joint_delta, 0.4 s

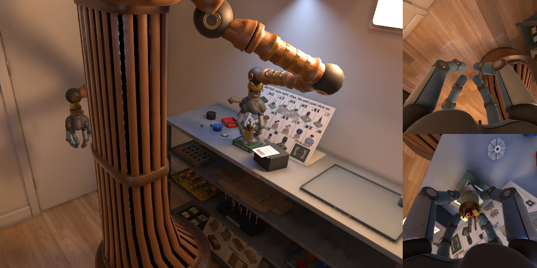R joints 47 69 -117 118 58 -79 87, 495 -124 894, 0 0 -100, 99 -12 0, 70, tips 0 -45 179, 45 0 178, 0 45 179, -45 0 179. L joints 44 44 127 102 -35 -76 20, -115 559 702, 0 0 -100, 98 17 0, 30, tips 0 25 179, 24 0 179, 0 -25 179, -25 0 179. Torso joints 483. Base. Camera -652 -1023 1589, 60 66 -45, 76 -65 5

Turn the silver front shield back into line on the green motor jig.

R485543499518530516354502t500500500i501500500m500500500r499500500 L500500500500500500500501t500500501i500500500m500500500r500500500 B500500500
